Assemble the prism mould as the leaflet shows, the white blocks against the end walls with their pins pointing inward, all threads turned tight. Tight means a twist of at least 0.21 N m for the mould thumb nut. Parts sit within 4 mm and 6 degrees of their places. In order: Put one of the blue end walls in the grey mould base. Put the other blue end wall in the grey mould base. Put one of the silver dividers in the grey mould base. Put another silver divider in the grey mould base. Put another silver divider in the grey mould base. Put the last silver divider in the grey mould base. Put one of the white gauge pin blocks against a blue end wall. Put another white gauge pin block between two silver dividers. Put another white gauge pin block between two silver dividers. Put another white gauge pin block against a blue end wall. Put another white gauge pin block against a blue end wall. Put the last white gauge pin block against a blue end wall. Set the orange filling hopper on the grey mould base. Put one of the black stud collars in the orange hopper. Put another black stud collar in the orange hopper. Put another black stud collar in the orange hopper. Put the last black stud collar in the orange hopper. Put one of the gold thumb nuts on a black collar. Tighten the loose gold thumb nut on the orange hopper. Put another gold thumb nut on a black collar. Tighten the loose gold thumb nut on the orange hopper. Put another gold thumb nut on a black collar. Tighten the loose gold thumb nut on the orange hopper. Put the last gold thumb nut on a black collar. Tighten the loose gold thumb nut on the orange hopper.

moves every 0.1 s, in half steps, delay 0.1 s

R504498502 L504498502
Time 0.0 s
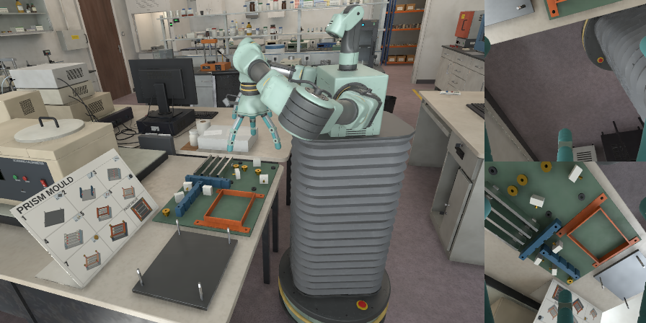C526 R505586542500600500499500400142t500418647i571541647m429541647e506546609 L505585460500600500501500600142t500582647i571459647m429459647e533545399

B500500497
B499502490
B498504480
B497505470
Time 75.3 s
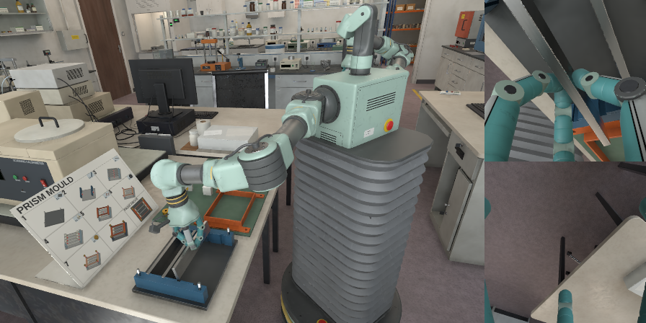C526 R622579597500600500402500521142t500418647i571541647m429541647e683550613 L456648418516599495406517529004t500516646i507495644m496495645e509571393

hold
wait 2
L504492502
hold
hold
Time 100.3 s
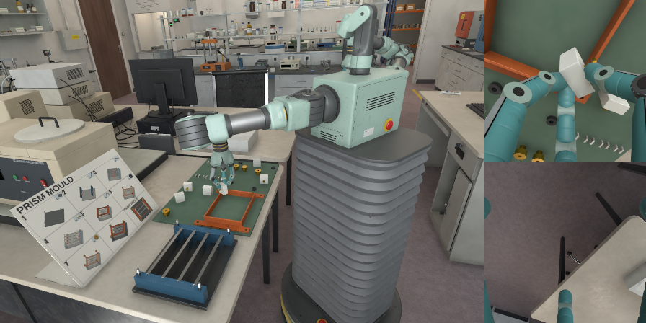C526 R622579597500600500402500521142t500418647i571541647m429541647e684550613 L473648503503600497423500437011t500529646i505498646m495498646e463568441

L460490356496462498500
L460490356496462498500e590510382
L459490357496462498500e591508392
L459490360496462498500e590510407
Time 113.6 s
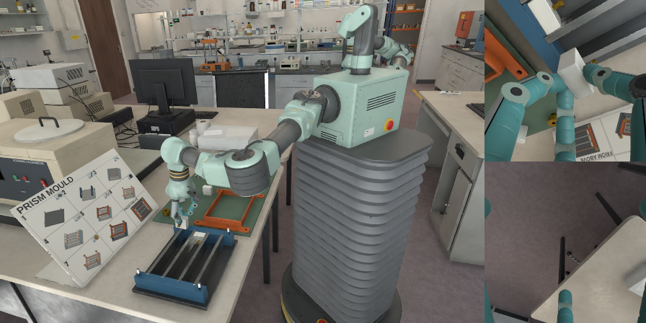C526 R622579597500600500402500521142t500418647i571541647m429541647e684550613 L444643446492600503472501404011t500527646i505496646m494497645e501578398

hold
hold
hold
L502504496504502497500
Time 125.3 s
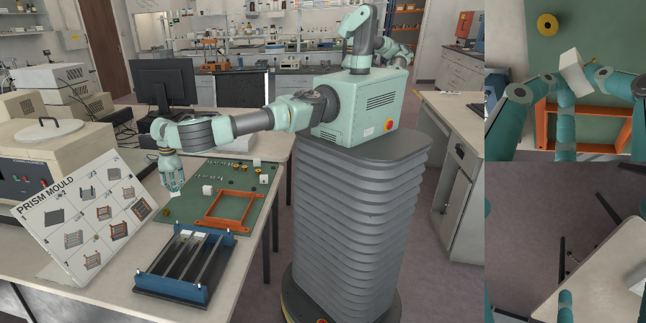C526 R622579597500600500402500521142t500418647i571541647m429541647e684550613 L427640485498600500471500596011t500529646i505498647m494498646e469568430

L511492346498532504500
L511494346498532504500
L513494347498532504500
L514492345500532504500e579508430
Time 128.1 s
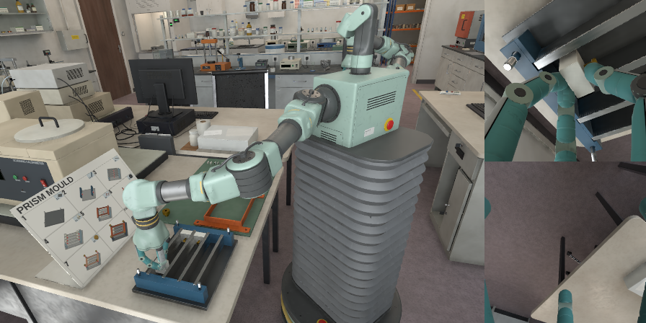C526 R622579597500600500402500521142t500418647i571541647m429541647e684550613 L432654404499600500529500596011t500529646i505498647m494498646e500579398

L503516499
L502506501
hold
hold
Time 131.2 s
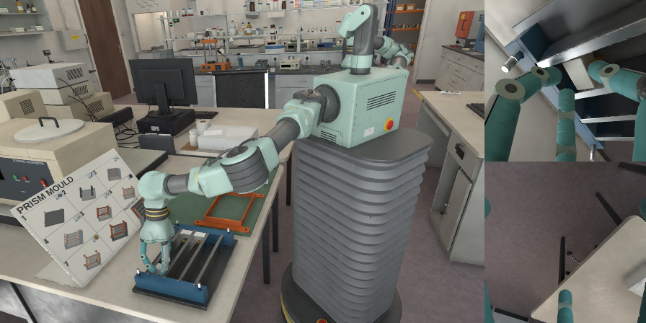C526 R622579597500600500402500521142t500418647i571541647m429541647e684550613 L432655404491594467527534590027t500534646i513494649m485493649e498575399

L494498477i497502498m505503497
L496500478i498502499
L497500480m501502500
L500498491
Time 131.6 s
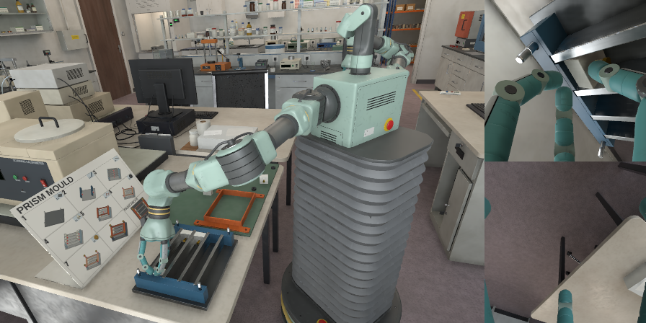C526 R622579597500600500402500521142t500418647i571541647m429541647e684550613 L430654401488590458525544586021t500534646i509494647m491493646e496572400

L505496507m500501500
L507496513t500498500
hold
Lt500500501
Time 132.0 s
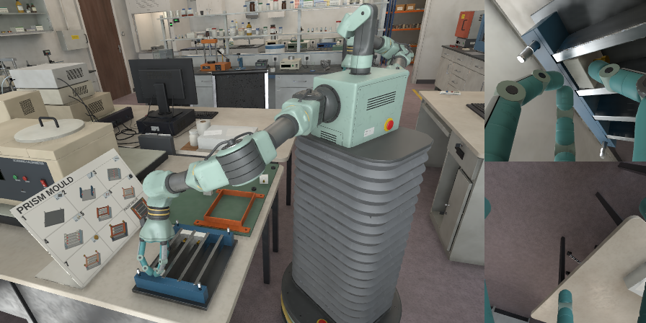C526 R622579597500600500402500521142t500418647i571541647m429541647e684550613 L431654401488590458525544586020t500534646i509495647m491495647e496572400

Lt500501500
hold
hold
L501496498497500501500t500501500
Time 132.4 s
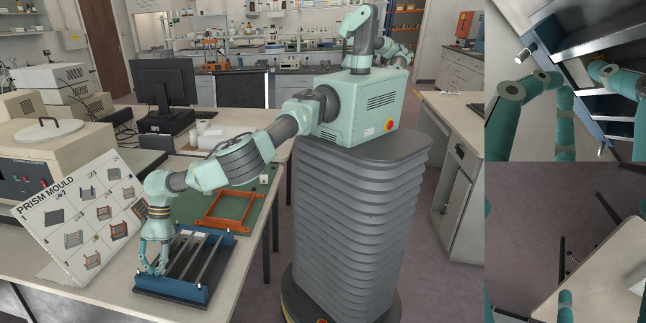C526 R622579597500600500402500521142t500418647i571541647m429541647e684550613 L431654401488590458526544586020t500534647i509495647m491495646e496572400

L501494494
L499496488t500502500
L499496488t500501500
L503496499
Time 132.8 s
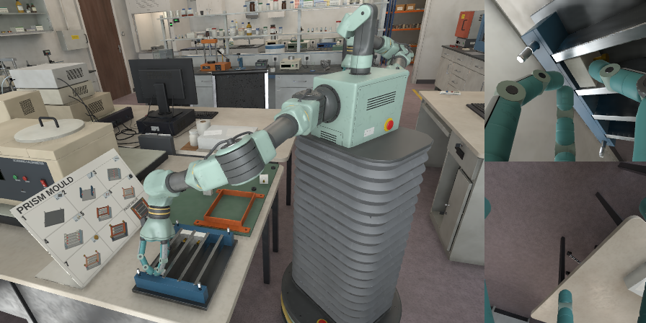C526 R622579597500600500402500521142t500418647i571541647m429541647e684550613 L430654401488589457525545586020t500535646i509495647m491495646e496572400

L507494513
L508494515
hold
hold
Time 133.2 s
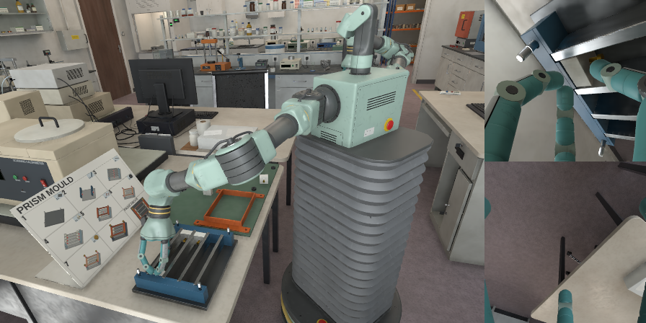C526 R622579597500600500402500521142t500418647i571541647m429541647e684550613 L431654401488589457525545586021t500535646i509495647m491495646e496571400

hold
hold
L503480508
L506462523503502499500
L513452558507502499500
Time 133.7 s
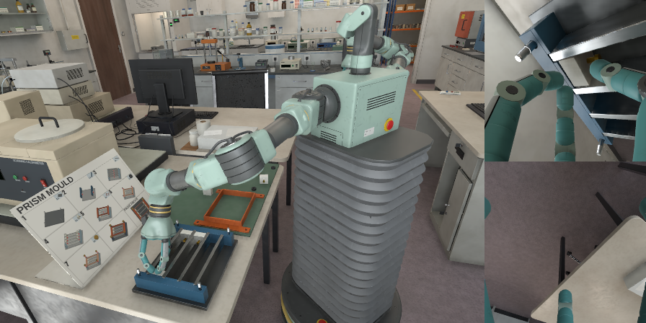C526 R622579597500600500402500521142t500418647i571541647m429541647e684550613 L431653402488589457525545586021t500535646i509495647m491495646e496571400

L520456591511500497500
L525468623513498496500
L527482640516500495500e463500528
L528494647516500495500e458510534
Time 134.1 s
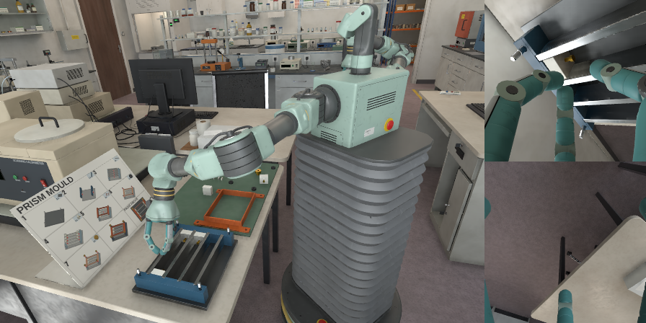C526 R622579597500600500402500521142t500418647i571541647m429541647e684550613 L433646416489592462526540588021t500535646i509495647m491495646e494567401

L528502647516500495500e451518542
L529504645516500495500
L529504645517500493500
L531504646519500494500
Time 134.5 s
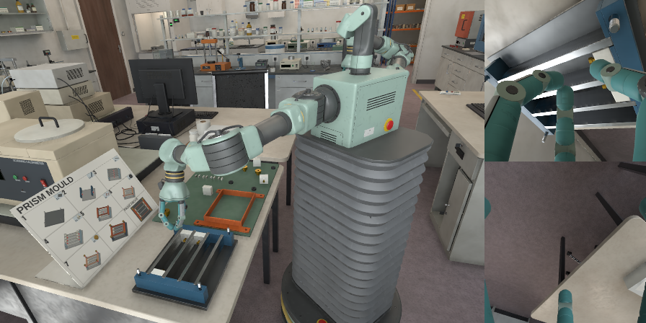C526 R622579597500600500402500521142t500418647i571541647m429541647e684550613 L438646442491595471527530591021t500535646i509495647m491495646e486569408

L528506647519500494500
L529506645518498496500
L529506645516498495500
L529506645518500496500
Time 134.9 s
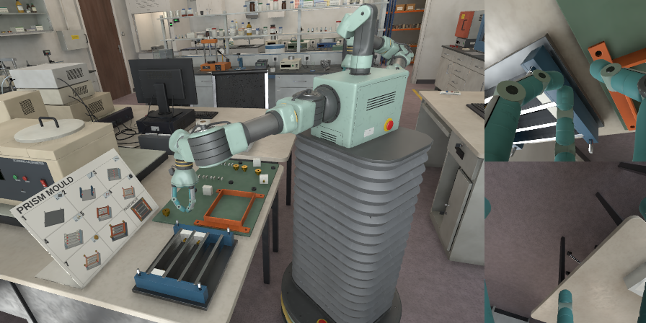C526 R622579597500600500402500521142t500418647i571541647m429541647e684550613 L442648468495598481528520594021t500535646i509495647m491495646e476569420

L529506645518500496500
L528506638516500495500
L527506631516500495500e455492596
L523506617513500496500e463492589
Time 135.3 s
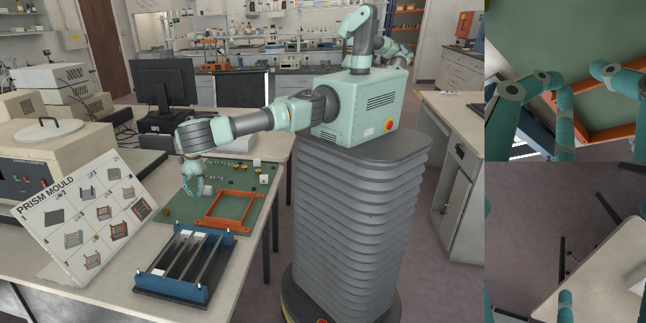C526 R622579597500600500402500521142t500418647i571541647m429541647e684550613 L447650494497600490528510595021t500535646i509495647m491495646e466568435

L519506602513500496500e472494580
L515508575510500498500
L512508551507500499500
L509506527504500500500
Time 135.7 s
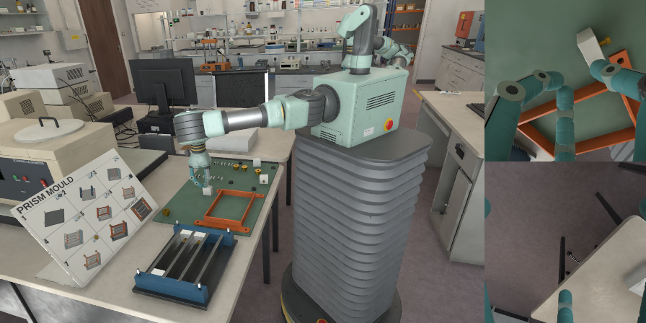C526 R622579597500600500402500521142t500418647i571541647m429541647e684550613 L450651513500600498528502596021t500535646i509495647m491495646e461567450

hold
hold
hold
L500512496
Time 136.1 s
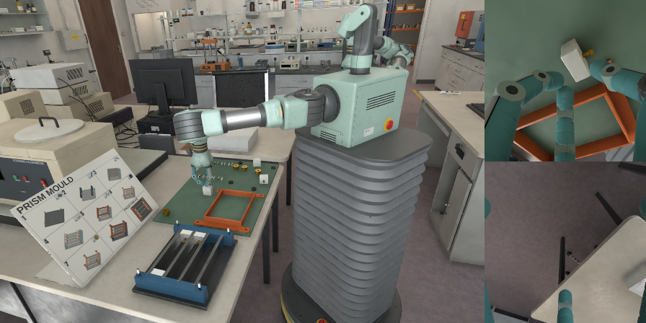C526 R622579597500600500402500521142t500418647i571541647m429541647e684550613 L451653517500600500528500596021t500535646i509495647m491495646e460567452

L498528495503502499500
L500536496
L501532498
L503520499
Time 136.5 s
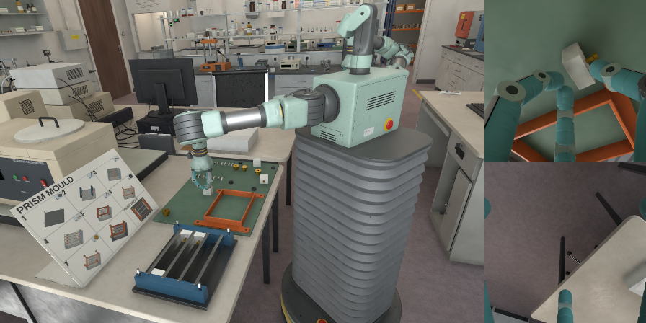C526 R622579597500600500402500521142t500418647i571541647m429541647e684550613 L451657517501600501529499596021t500535646i509495647m491495646e460569453

hold
hold
hold
Lt500496500
L501498498t500488500
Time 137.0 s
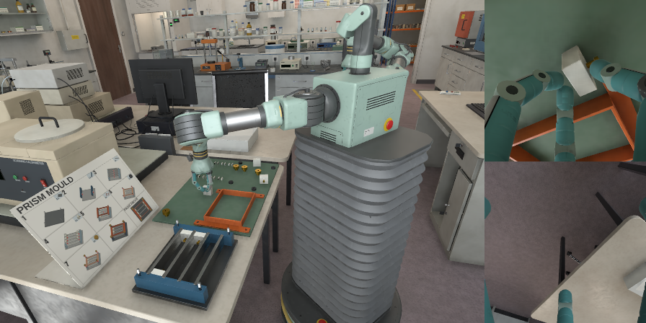C526 R622579597500600500402500521142t500418647i571541647m429541647e684550613 L451659517501600501529499596021t500535646i509495647m491495646e460570453

hold
Lt500488500
Lt500499498i495504497m505504497
Lt500494496i488509492m512509492
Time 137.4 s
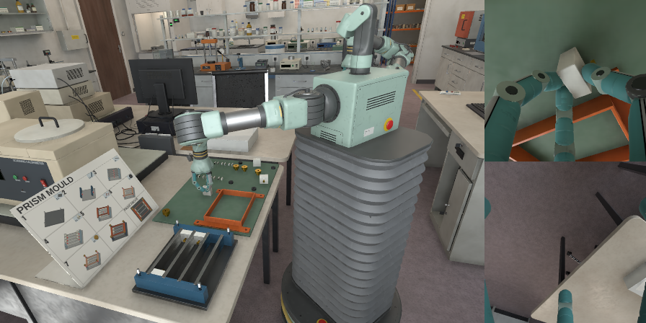C526 R622579597500600500402500521142t500418647i571541647m429541647e684550613 L451659517501600501529499596016t500526648i508493647m491493647e460570453

Lt500488494i482513487m518513487
Lt500485494i484510489m516510489
L503494499i484509489m516509489
L503486499m516509489
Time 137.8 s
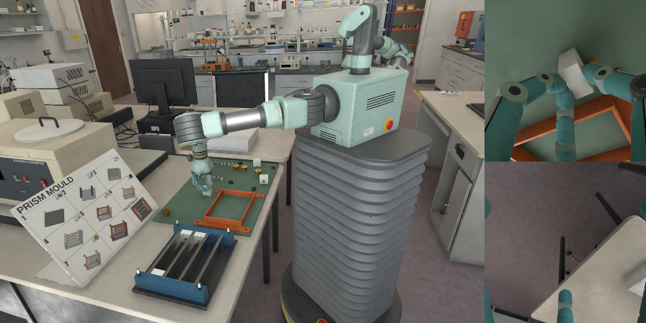C526 R622579597500600500402500521142t500418647i571541647m429541647e684550613 L451660516501600501529499596011t500528646i505497645m494497645e460570453

L501474494
L499464475499500502500
L498456447
L497456406
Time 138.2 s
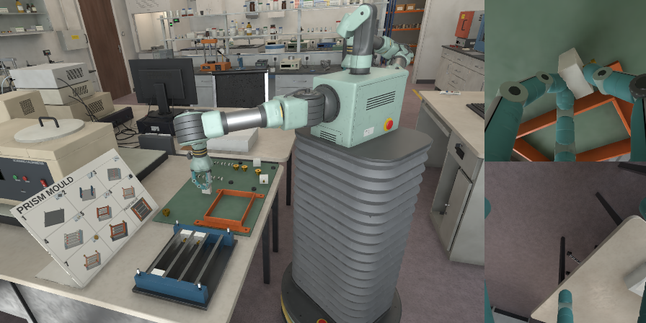C526 R622579597500600500402500521142t500418647i571541647m429541647e684550613 L451656514500600500529500596011t500528646i505497645m494497645e460569451

L494460371501500503500
L493468348
L493474339500500504500
L492480336500500504500e594518369
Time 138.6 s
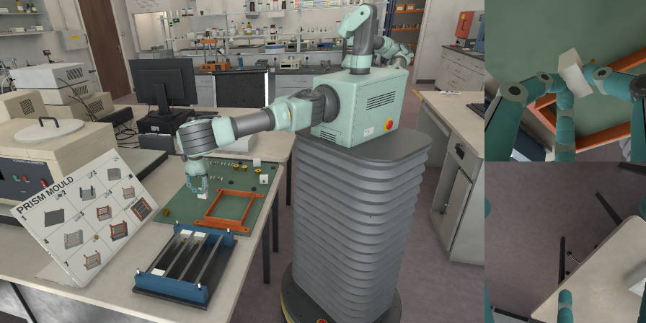C526 R622579597500600500402500521142t500418647i571541647m429541647e684550613 L450649492499600501529499596011t500528646i505497645m494497645e468568431

L494482337500500504500
L493484339
L493484339501500503500
L491484338500500504500e599494421
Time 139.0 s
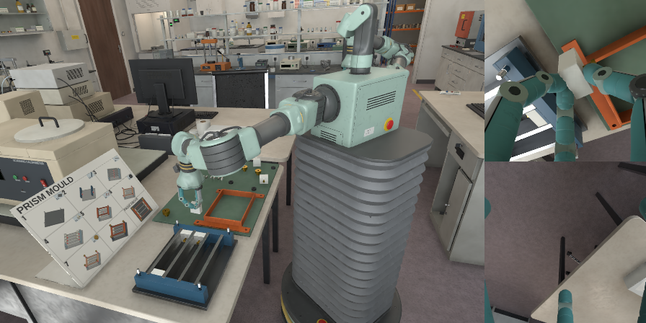C526 R622579597500600500402500521142t500418647i571541647m429541647e684550613 L448647464497600502529499596011t500528646i505497645m494497645e486571408

L491482338e596492432
L491482338500500504500e586490445
L493482339500500504500e579484455
L493488343500500504500e570486464
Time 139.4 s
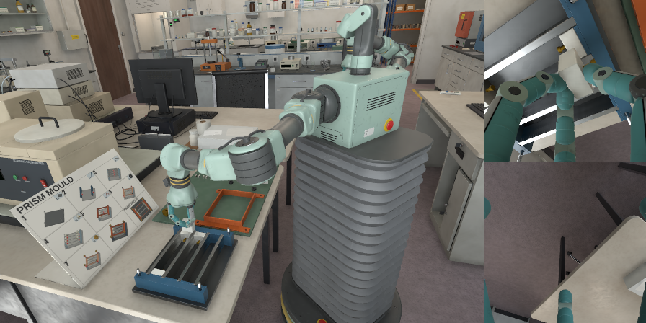C526 R622579597500600500402500521142t500418647i571541647m429541647e684550613 L446644436494600502529499596011t500528646i505497645m494497645e503569395

L494490351500500504500e557490473
L492496366e543496482
L495502383e531502489
L496512415499500502500
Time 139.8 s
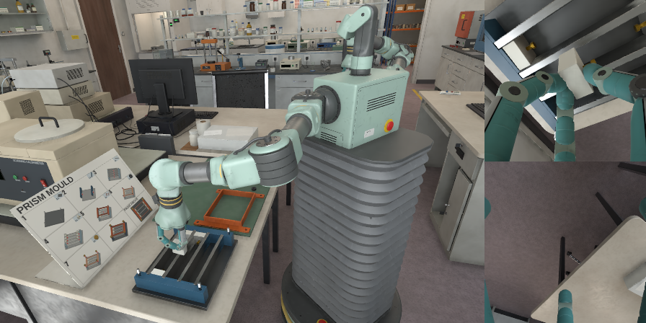C526 R622579597500600500402500521142t500418647i571541647m429541647e683550613 L445643410493600503529500596011t500528646i505497645m494497645e514567390

L500518444
L501514471
L502506487
L501498498499500502500
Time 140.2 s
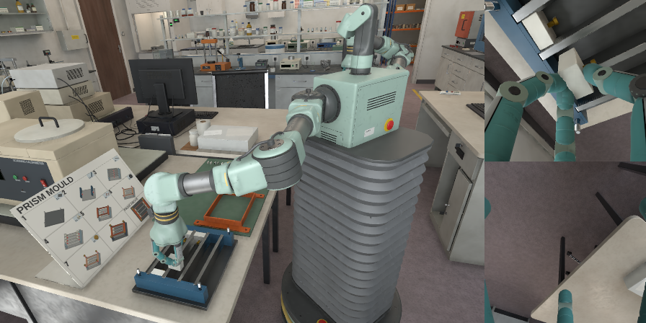C526 R622579597500600500402500521142t500418647i571541647m429541647e683550613 L444646400492600503529500596011t500528646i505497645m494497645e516569389

hold
hold
L502504501501500498500
L501512503499500497500
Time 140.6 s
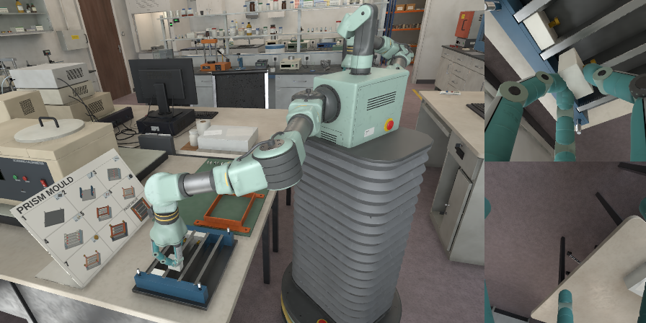C526 R622579597500600500402500521142t500418647i571541647m429541647e683550613 L444646400492600502529500596011t500528646i505497645m494497645e516569389

L504514502
L504512500499500497500
L505510498500500496500
L503510499499500493500
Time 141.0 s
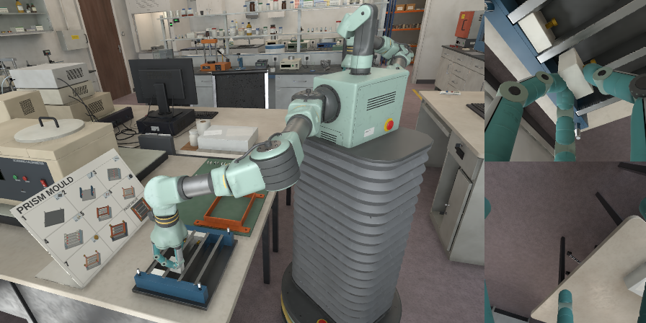C526 R622579597500600500402500521142t500418647i571541647m429541647e684550613 L444649401494600502529500596011t500528646i505497645m494497645e515570390

L497520501497500489500
L495530502494500486500
L495538502
L497538501499500493500
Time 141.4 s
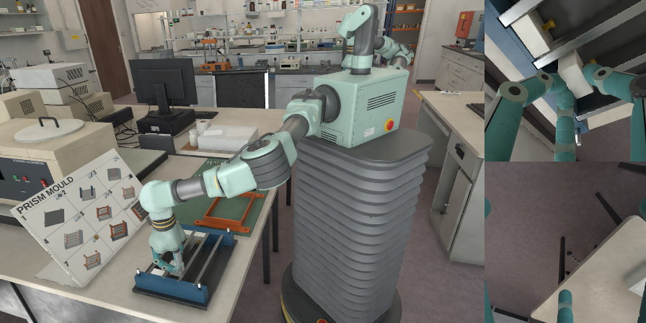C526 R622579597500600500402500521142t500418647i571541647m429541647e684550613 L444653401500600500529500596011t500528646i505497645m494497645e510570392

L501528498e487522507
L502518501500500500500
hold
hold
